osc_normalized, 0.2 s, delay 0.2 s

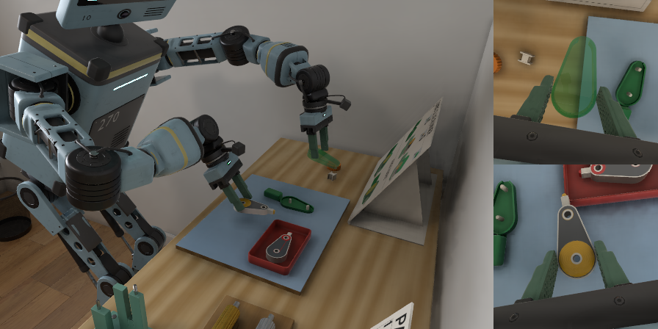R 548 -129 872, 56 -2 -83, -4 -100 0, 46. L 704 108 936, 20 -6 -98, -30 -95 -1, 55. Base. Camera 813 -948 1419, -27 85 -46, 95 31 2

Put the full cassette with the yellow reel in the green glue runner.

[0.190, 0.222, 0.002, -0.006, 0.001, -0.140, 0.41, 0.000, 0.000, 0.000, 0.000, 0.000, 0.000, 0.27, 0.000, 0.000, 0.000]
